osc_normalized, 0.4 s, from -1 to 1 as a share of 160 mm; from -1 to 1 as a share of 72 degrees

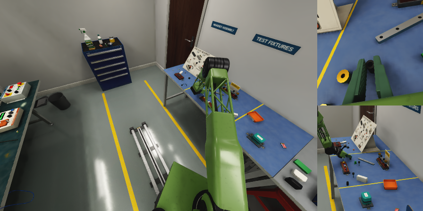R 1132 197 22, 79 -30 -53, -35 -94 0, 15. Base. Camera 9 230 892, 58 29 -76, 45 -89 0

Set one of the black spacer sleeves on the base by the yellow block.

[-0.010, -0.005, 0.213, 0.000, 0.000, 0.000, 1.00, 0.000, 0.000, 0.000]
